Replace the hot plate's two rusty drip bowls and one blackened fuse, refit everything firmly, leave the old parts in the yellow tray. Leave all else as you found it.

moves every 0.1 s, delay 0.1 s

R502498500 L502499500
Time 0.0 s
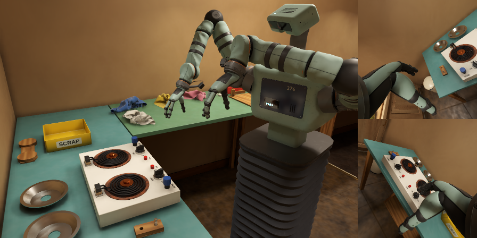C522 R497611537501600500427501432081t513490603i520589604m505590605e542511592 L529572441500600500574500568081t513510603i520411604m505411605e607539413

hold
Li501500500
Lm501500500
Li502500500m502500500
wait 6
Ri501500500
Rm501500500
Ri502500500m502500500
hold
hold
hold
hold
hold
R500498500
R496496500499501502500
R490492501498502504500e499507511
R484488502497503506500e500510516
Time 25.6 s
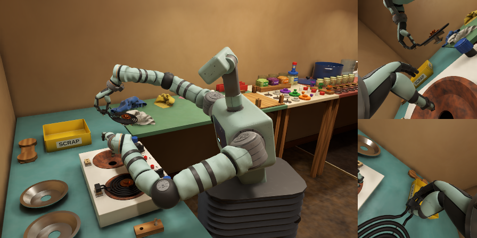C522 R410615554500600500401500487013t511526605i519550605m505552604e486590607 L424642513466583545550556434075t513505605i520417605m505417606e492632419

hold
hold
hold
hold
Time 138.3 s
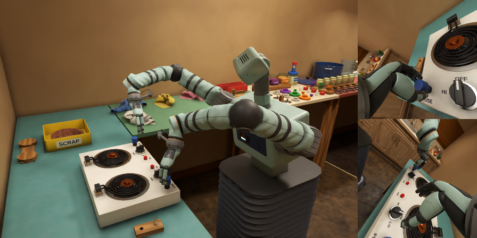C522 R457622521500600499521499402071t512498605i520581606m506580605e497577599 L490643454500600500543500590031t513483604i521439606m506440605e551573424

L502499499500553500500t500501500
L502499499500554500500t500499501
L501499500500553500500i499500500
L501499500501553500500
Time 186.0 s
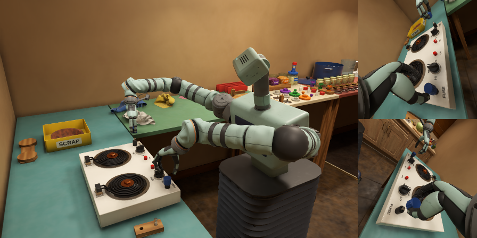C522 R448631537500600500506500400020t513523604i520555605m505556604e497597609 L491634454499600500593501462042t513488604i520433605m505433605e571578401

hold
Lt500504501i500496501m500498501
Lt500511501i499488501m499491501
Lt500518500i498482500m499483501
Lt500518498i498483498m498481500
Lm499486499
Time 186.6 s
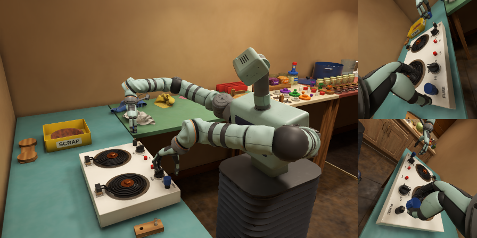C522 R448631537500600500506500400020t513523604i520555605m505556604e497597609 L491634454499600500593501462070t512502605i519417606m505421606e571578401

hold
hold
hold
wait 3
R502490500 L501495500t500493501i500503501m500503500
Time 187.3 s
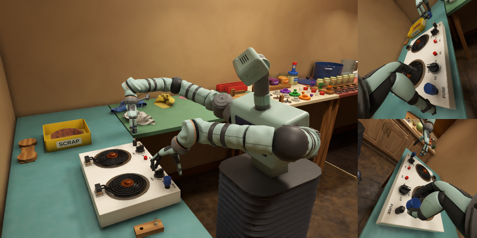C522 R448631537500600500506500400020t513523604i520555605m505556604e497597609 L491634454499600500593501462081t512510603i518411604m504411605e571578401

R502481500 L501492500t500487501i500508501m500509500
R501479500 L502491500t500485501i500512501m500512500
R501480500 L502492500t500487500i500511500m500512500
R502487499 L502495500t500487500i500510499m500512500
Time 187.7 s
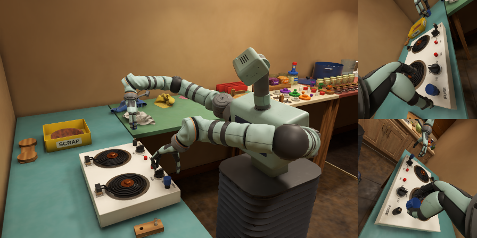C522 R448624537500600500506500400020t513523604i520555605m505556604e497595608 L491631455499600500593501462063t513496605i518422606m504421605e571577401

Lt500486500i500510500m500512500
Lt500487500i500512500m500512500
Lt500495500i500512500m500512500
Lt500497500i500505500m500505500
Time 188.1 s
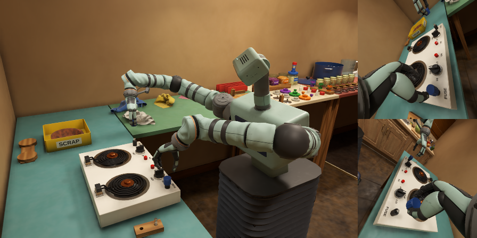C522 R448622537500600500506500400020t513523604i520555605m505556604e497594608 L491631455499600500593501462033t512481605i518435606m504436605e571577401

Lt500498500i500506500m500505500
Lt501493498i500505499m500502499
Lt500499500i500503500m500503500
Lt501492498i499506498m500503499 B503496500
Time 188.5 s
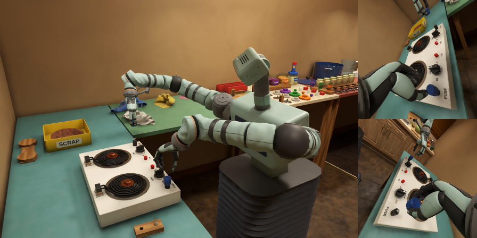C522 R448622537500600500506500400020t513523604i520555605m505556604e497594608 L491631455499600500593501462022t513477604i518443605m504442605e571577401

Lt500502501i500500501m500500501 B508487500
Li500499501m500500501 B514475500
L496500503i500497501 B519465499
L495499505499500499500 B524458499
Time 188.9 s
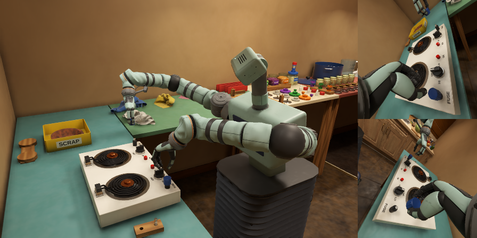C522 R442621541500600500506500400020t513523604i520555605m505556604e487595614 L484631458499600501593501462022t513477604i518444606m504443606e561577408

B528452499
B530447499
B530446499
B530447500
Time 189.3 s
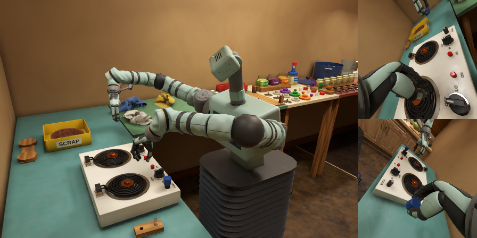C522 R420622556500600500506500400020t513523604i520555605m505556604e466594629 L462631473500600500592500462023t513478605i518443606m504443606e539577422

B529450500
B525455499
L503499498 B521463499
B515473499
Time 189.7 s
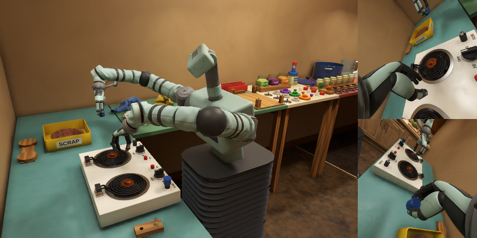C522 R399623571501600500505500400020t513523604i520555605m505556604e447594642 L441631488500600500592500462023t513478605i518443606m504443606e520577435

B509484500
B504494500
hold
hold
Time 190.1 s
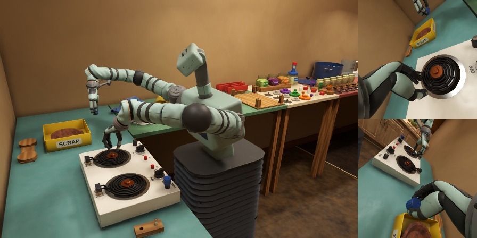C522 R393622574500600500505500400020t513523604i520555605m505556604e443594645 L435631491500600500592500462023t513478605i518443606m504443606e516577437

hold
hold
hold
hold
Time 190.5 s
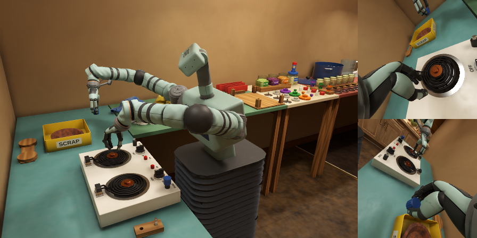C522 R394622574500600500505500400020t513523604i520555605m505556604e443594644 L435631491500600500592500462023t513478605i518443606m504443606e516577437

hold
R504498500 L503498500
R508498504500499500500 L504499507500501500500
R514498510500497500500i497489497m501493498 L505499516500503500500
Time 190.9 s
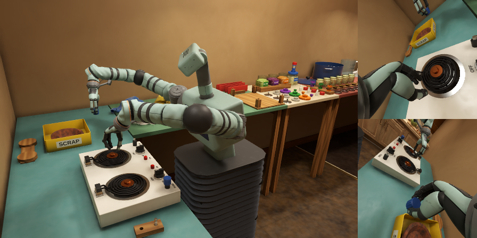C522 R394622574500600500505500400020t513523604i520555605m505556604e443594645 L436631491500600500592500462023t513478605i518443606m504443606e516577437

R525498518500495500500 L509498528500505500500
R533498522500494500500 L512498535500506500500
R527497517500495500500t501519494m500491497 L511498529500505500500
R517498510t502520493i499489496 L507498517
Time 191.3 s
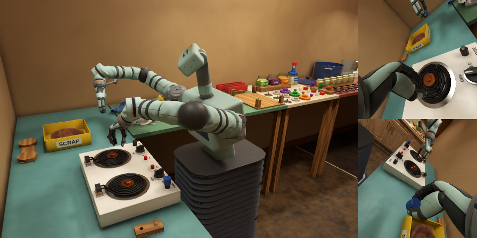C522 R405622582500600500513500401021t512522604i519555605m506556605e453590654 L439631504500600500589500455023t513478605i517443606m504443606e511575442

R511499505500498499500t502521493i499488496 L504499511501502500500
R509499505500498500500 L504499510
R510498506500498500500m499490496 L504499511500502500500
R511498506500498500500e504502504 L505498512500503501500
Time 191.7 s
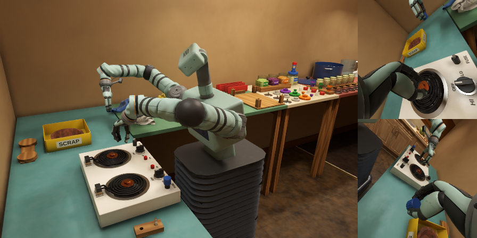C522 R409622585500600500516500401020t512522604i519555605m506556605e457588657 L441631510500600500588500452023t513478605i517443606m504443606e509574444

R511498505501497500500t502519494i499490497m499491497e500510503 L505498512
R511499505e498518504 L505499512500502500500
R512499508500498500500e502518507 L508499522500504500500
R514498511499498500500t502517495e506516509 L512498537500507500500
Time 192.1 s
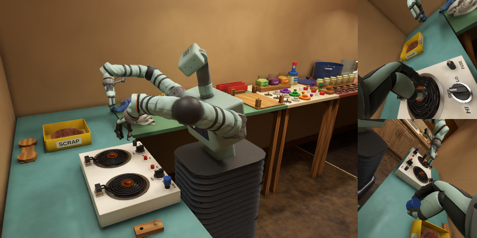C522 R413622587500600501519501402020t512522604i520555605m505556605e458592658 L442631514500600500586500449023t513478605i517443606m504443606e508574445

R513498509t502514496i498492497m500493497e504512506 L515499545500508500500
R507498505t502513497i498493498m500494498e501505502 L515499544500507500500
Rt502511497i499494498e499499499 L510503531501505500500
Rt501513496i499493498 L506509515501503500500
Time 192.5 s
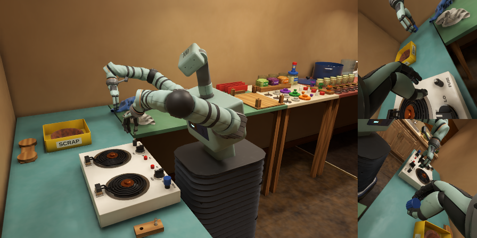C522 R416622591500600500521500402021t512522604i519555605m505556605e460596661 L448631534500600499580500440023t513478605i517443606m504443606e500571457

Rt501515496 L504508505
Rt501516495i499492497m500493497 L502502501
Rt502519494i499490497m500491497
Rt502520494
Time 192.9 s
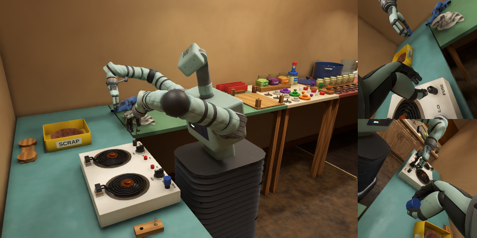C522 R416622590500600500521500402021t512522604i519555605m506556605e460596661 L448634537500600500579500439023t513478605i517443606m504443606e499572458

Rt502521493m500491496
Rt502520494
Rt502519494m499491497
Rt502518494
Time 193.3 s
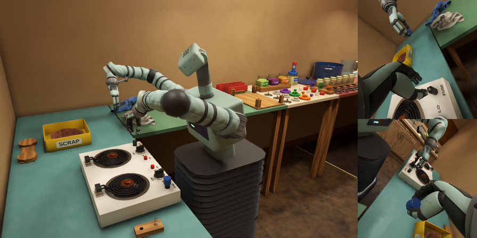C522 R416622590500600500521500402021t512522604i520554605m506556605e460596661 L448634537500600500579500439023t513478605i517443606m504443606e499572458

Ri498491497m499492497
Rt502517495m500492497
R503499501t502516496i499492498
hold
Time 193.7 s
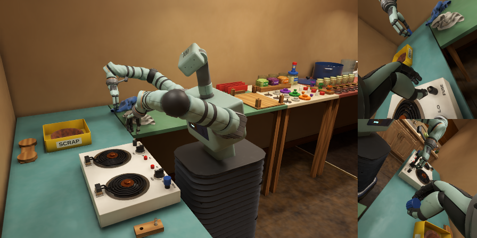C522 R417622590500600500521500402021t512522604i519555605m505556605e460596661 L448634537500600500579500439023t513478605i517443606m504443606e499572458

hold
R503498501t501515496m500493498 L502503499
Rt501514496i499493498 L503509499
Rt501513497m500494498 L503513500
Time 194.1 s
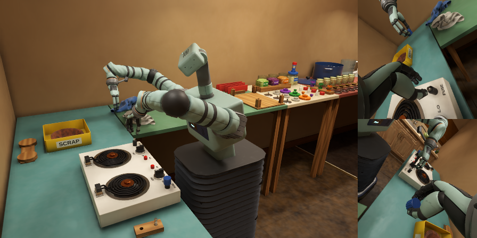C522 R417622591500600500521500402021t512522604i520555605m506556605e460597661 L449635537500600500579500439023t513478605i517443606m504443606e498573457

Rt501512497i499494498 L502514500
L502513499
L502509499
L502504500
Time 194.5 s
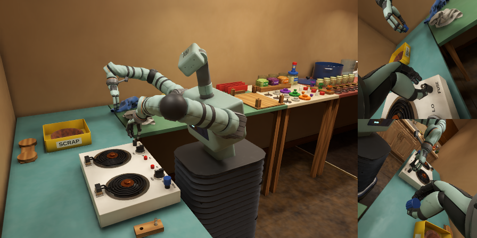C522 R417622591500600500521500402021t512522604i520555605m506556605e460597661 L449642537500600500579500439023t513478605i517443606m504443606e496576457

hold
Rt502513496 L501499500
Lt500496500i500504500m500504500
Rt502514496i499493498 Lt500494500i500506500m500506500
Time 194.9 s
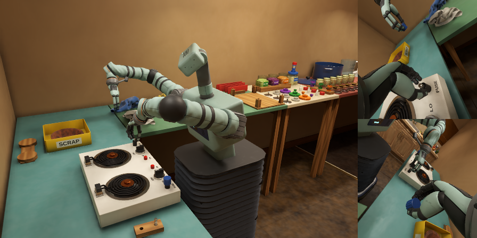C522 R417622591500600500521500402021t513522604i520555605m506556605e460597661 L449643537500600500579500439023t513478605i517443606m504443606e496576457

Rt501516496i498492498m499492497 Lt500494500i500506500m500506500
Rt502519494i498490497m499491496 Lt500495500i500507500m500506500
Lt500495500i500506500m500506500
Lt500495499i500507499m500506499
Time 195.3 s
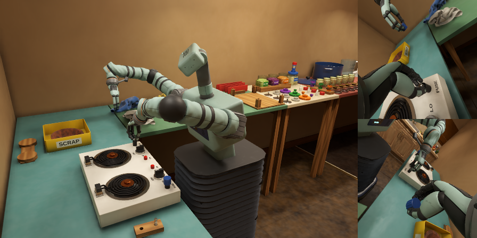C522 R417622591500600500521500402021t513522604i519555605m505556605e460597661 L449643537500600500579500439008t513472605i518451606m504451606e496576457

Lt500495500i500507499m500507499
Lt500497499i500503499m500502499
Lt500494497i500503498m500502498
L502499499t500493497
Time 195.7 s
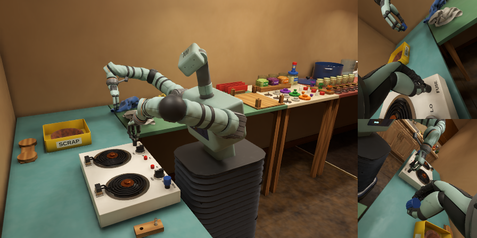C522 R417622591500600500521500402020t513522604i519555605m505556605e460597661 L449642537500600500579500439004t513470605i518455606m504454606e496576457

Rt501518495i499491498 Lt500494498
Lt500495499
hold
Rt500515495i499492497m500492497
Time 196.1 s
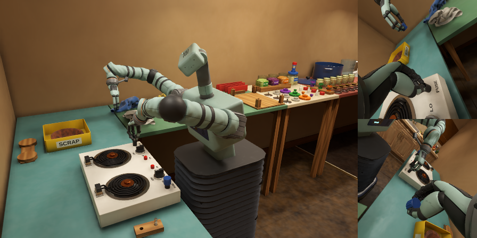C522 R417622591500600500521500402021t513522604i519555606m505556605e460596661 L449643537500600500579500439003t513469604i518454605m504453605e496576457

Rt500514496i499493497m500493497
Rt500512497i499494498m501494498 L502497500
Rt501515496i499493498 L502491499
Rt502518495i499492498m500492497 L502484499
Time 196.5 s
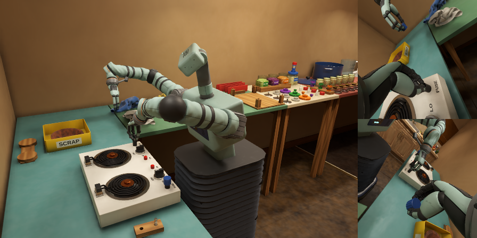C522 R417622591500600500521500402021t512522604i519555605m506556605e460597661 L449642537500600500579500439003t513469604i518454605m504453605e497576457

Rt502519494 L502478499
L500474498
Rt502517495 L493475488500497501500e510489495
L484479477501494502500e510495491
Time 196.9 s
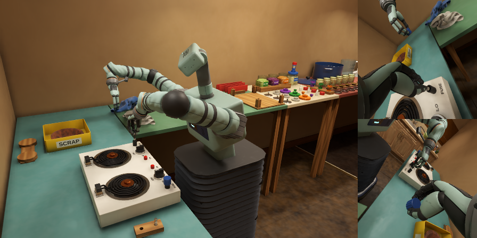C522 R417622591500600500521500402021t512522604i520555605m506556605e460596661 L448633536500600500579500439003t513469604i518454605m504453605e500570456

L477487468501492503500e508504486
L472495462501491504500e507509484
L469498459501490504500e506509486
Rt502516496 L469499459501490504500
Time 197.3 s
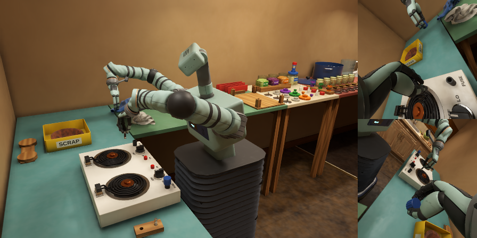C522 R417622591500600500521500402021t512522604i520555605m506556605e460597661 L437628521495600502586505450003t513469604i518454605m504453605e504573450

L470498460501490504500
L471499460501490504500
Rt501516496i499493498 L471499460501490505500
L470498460501489505500
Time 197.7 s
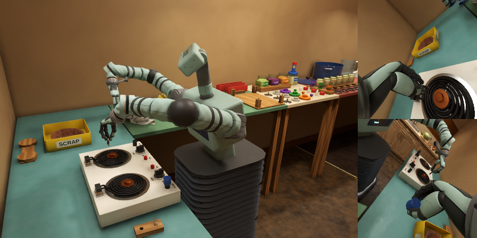C522 R417622591500600500521500402021t513522604i520555605m506556605e460597661 L424628506490599502592510462003t513469604i518454605m504453605e505577446

Rt501515496m500493497 L470498460501489504500
Rt501514496 L470498460501490504500
L470499460501490505500e492509503
Ri499494498 L470499460500489505500e490511505
